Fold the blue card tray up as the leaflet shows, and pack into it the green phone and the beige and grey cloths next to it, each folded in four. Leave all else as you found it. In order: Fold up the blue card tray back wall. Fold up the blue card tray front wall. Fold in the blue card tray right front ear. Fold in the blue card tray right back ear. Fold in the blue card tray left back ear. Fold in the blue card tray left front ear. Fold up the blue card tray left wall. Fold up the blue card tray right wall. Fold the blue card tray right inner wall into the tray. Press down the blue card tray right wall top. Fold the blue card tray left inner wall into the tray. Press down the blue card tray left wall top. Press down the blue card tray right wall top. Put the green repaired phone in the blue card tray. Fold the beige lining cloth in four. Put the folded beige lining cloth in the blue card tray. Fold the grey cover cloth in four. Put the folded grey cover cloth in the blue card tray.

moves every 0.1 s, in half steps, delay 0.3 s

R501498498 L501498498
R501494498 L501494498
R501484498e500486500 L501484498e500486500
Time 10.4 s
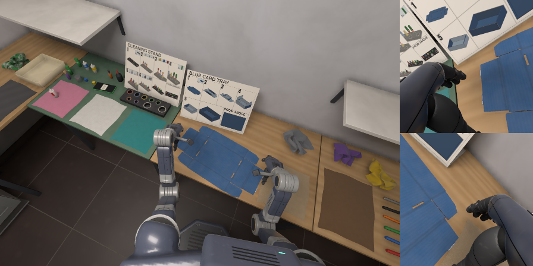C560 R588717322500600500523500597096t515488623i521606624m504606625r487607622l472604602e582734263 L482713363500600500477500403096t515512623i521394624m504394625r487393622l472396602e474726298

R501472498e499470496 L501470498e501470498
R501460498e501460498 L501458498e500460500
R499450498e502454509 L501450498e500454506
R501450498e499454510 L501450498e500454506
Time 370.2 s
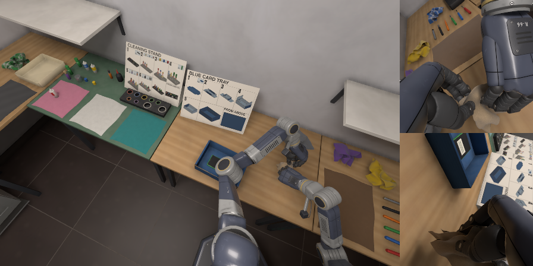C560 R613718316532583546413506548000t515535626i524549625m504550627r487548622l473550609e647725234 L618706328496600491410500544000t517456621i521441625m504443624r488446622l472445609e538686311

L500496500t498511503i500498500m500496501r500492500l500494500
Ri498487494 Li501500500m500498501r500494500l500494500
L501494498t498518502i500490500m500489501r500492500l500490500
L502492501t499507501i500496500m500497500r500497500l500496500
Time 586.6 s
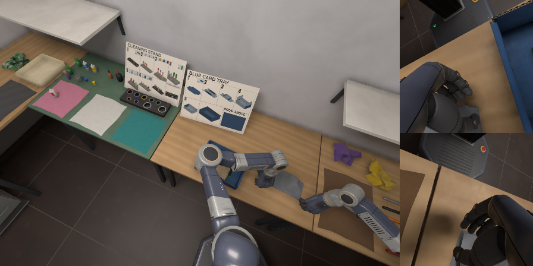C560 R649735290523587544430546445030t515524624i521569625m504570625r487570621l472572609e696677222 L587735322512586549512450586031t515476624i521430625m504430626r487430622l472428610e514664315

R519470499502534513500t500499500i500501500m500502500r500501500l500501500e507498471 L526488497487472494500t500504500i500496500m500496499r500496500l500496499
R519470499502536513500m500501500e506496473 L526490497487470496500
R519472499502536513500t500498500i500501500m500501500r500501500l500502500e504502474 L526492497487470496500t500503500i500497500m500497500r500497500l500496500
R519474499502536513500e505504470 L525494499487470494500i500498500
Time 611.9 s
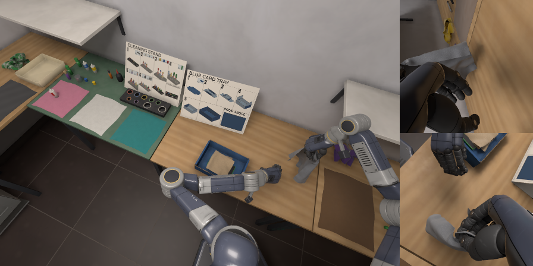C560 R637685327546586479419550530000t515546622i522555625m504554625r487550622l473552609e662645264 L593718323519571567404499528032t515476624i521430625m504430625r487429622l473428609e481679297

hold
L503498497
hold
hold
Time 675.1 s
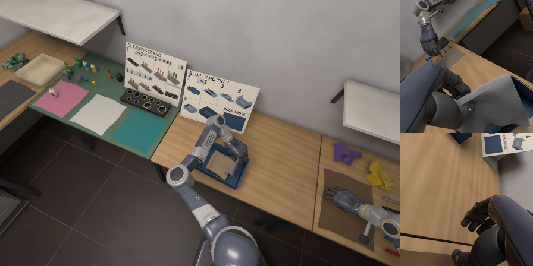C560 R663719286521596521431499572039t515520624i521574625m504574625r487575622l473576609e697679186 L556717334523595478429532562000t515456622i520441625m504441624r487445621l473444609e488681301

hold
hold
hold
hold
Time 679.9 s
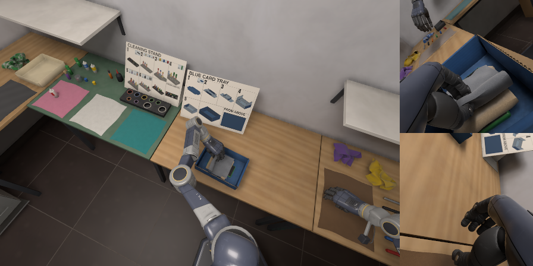C560 R663719286521596521431499572039t515520624i521574625m504574625r487575622l473576609e697679186 L532739348521596483422527557002t515458622i521442625m504441625r487442621l473441609e490684301

L493496502506500508500t500508500i500492500m500492500r500492500l500491500
L493494502506500508500t500502500i500498500m500498500r500498500l500497500
L496496501508500509500t500508500i500492500m500492500r500491500l500491500
L496498499506500508500e492490498
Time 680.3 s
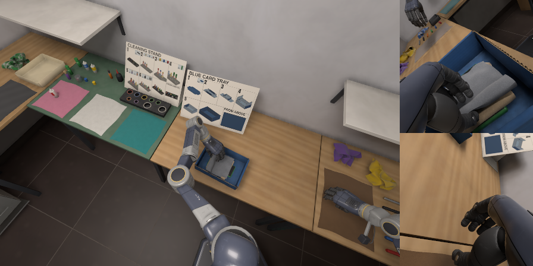C560 R663719286521596521431499572039t515520624i521574625m504574625r487575622l473576609e697679186 L531739348515598488421520558025t515473624i521434625m504434625r488434621l473432609e488683301

L496498499503500505500
L498496499
L498488499501500502500t500501500i500499500m500499500
L498478499503500503500t500502500i500499500m500498500r500499500l500499500
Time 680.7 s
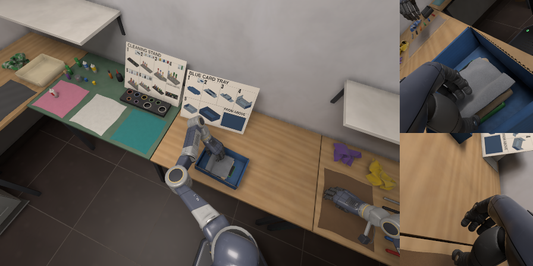C560 R663719286521596521431499572039t515520624i521574625m504574625r487575622l473576609e697679186 L529738349509599492420512559039t515480624i521426625m504426625r488425621l473423609e487681300

L499462498505500506500i500499500
L499450496507500506500t500502500i500498500m500498500r500498500l500498500
L506442495507500506500t500502500e487468500
L514438496504500507500t500503500i500497500m500498500r500498500l500498500e493462502
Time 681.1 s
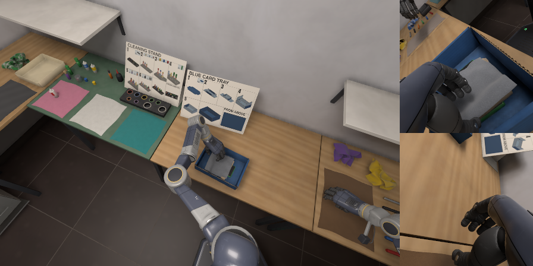C560 R663719286521596521431499572039t515520624i521574625m504574625r487575622l473576609e697679186 L529736350508599493420510559042t515482624i521425625m504424625r488424621l473422609e486680300

L519442493502500507500t500502500i500498500e497466503
L522450490503500505500t500502500i500498500r500498500l500498500
L519464491503500503500
L514476494
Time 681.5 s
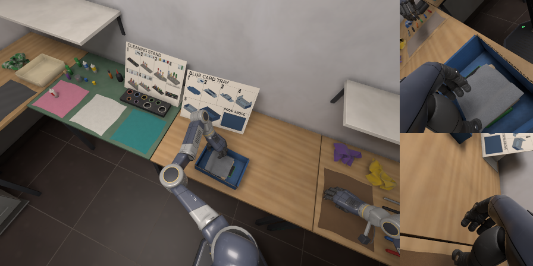C560 R663719286521596521431499572039t515520624i521574625m504574625r487575622l473576609e697679186 L531722349502600498420503560048t515484624i521422625m504422625r488422621l473420609e482672300

L507486496
L502494499500500500500
hold
L499500498
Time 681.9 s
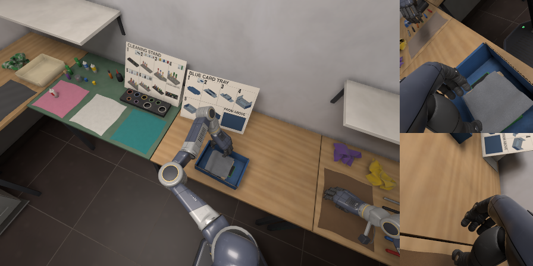C560 R663719286521596521431499572039t515520624i521574625m504574625r487575622l473576609e697679186 L534715348500600499420500559050t515486624i521421625m504421625r487420621l473418609e482670300

R499498498t500498500i500502500m500502500r501502500l500502500 L499500496t500501500i500499500m500498500r500499500l500499500
R496494493 L500494487
R494488486t500496500i500504500m500504500r500503500l500504500 L502488480t500504500i500496500m500496500r500496500l500496500
R494480479t500495500i500505500m500504500r500504500l500505500 L503480468
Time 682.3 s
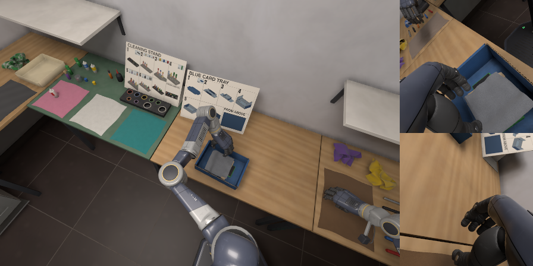C560 R663719286521596521431499572039t515520624i521574625m504574625r487575622l473576609e697679186 L534715348500600499420500560050t515486624i521421625m504421625r487420621l473418609e482669300

R492474472t500496500i500503500l500503500 L505474456t500504500i500497500m500497500r500497500l500497500
R487470467t500493500i500507500m500507500r500507500l500506500 L505468447t500505500i500495500m501495500r500495500l500496499e473488477
R484468464t500497500i500503500m500503500r500503500l500503500 L507466442t500503500i500497500m501497500r500497500l500497500
R484466464t500491500i500509500m500509500r500509500l500509499 L509464442t500507500i500493500m500493500r500493500l500495499
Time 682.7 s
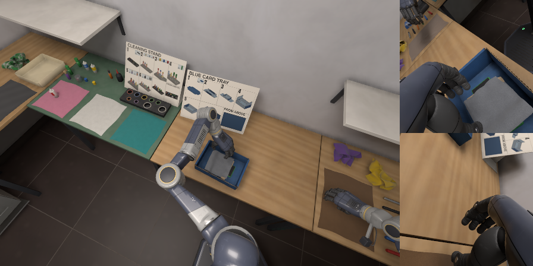C560 R662716283521596521430499572048t515515624i521578625m504578625r488579622l473581609e697677183 L535712343499600500420500559057t515489624i521417625m503417625r487417621l473414609e478669296

R482464463t500497500i500503500m500503500r500503500l500502500 L509462444500500500500t500503500i500497500m500497500r500497500l501500500
R483464466t500490500i500510500m500510500r500510500l500508498 L507462443t500508500i500492500m500492500r500492500l500494498e478486477
R483466466498500499500t500497500i500503500m500503500r500503500l500502499e498476480 L505464443t500503500i500497500m500497500r500497500l500497499e476484476
R485470466t500489500i500510500m500510500r500510500l500509497e496478478 L504468447t500508500i500493500m500492500r500492500l499492497
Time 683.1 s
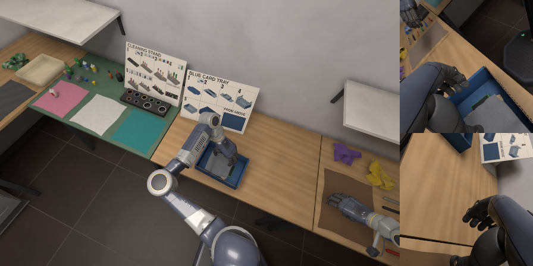C560 R659709276521596521431499572058t515510624i521584625m504583626r488584622l472587609e696675179 L537705332499600500420500559065t515493624i521413625m504413625r487412621l472410609e473668292

R490474470t500496500i500503500m500504500r500503500l500503499 L503470455t500504500i500497500m500497500r500497500l500497499
R492480477t500492500i500508500m500508500r500508500l500506498 L504478466t500506500i500494500m500494500r500494500l500495498
R494486484l500503498 L505486476r500497500
L502492488
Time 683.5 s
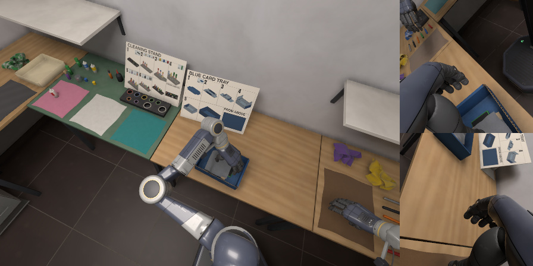C560 R655701268521596520431500572079t515500625i521594626m504594626r487594622l472595607e694670172 L538697319499600500420499559082t515501624i521405625m504405626r487404622l472404606e468664285

R499498498
hold
L501500498
hold
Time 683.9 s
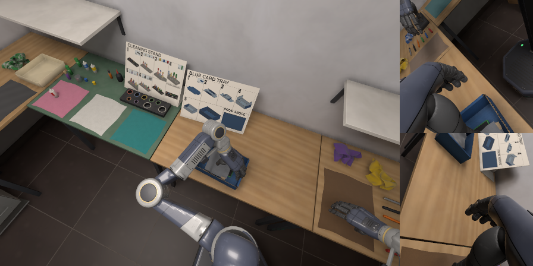C560 R654699266521596520431500572090t514494625i521600626m504599626r487600622l473596606e694670171 L539694315499600500420499560090t515506624i521400625m504401626r487400622l473401605e467664284

hold
hold
hold
hold
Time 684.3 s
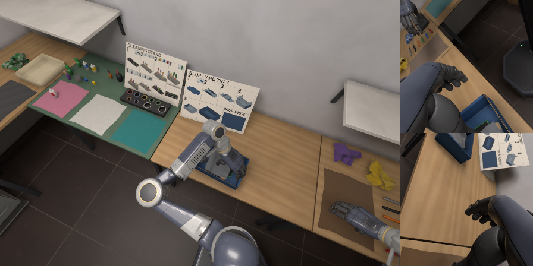C560 R654699266521596520431500572090t515494625i521600626m504599626r487600622l473596606e694670171 L539694315499600500420500560091t515506624i521400625m504401626r487400622l473401605e467664284

hold
hold
hold
hold
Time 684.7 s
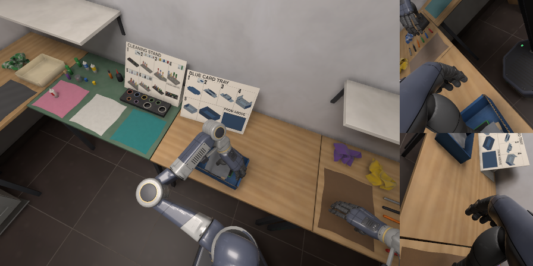C560 R654699266521596520431500572090t515494625i521600626m504599626r487600622l473596606e694670171 L539694315499600500420500560091t515506624i521400625m504401626r487400622l473401605e467664284

done
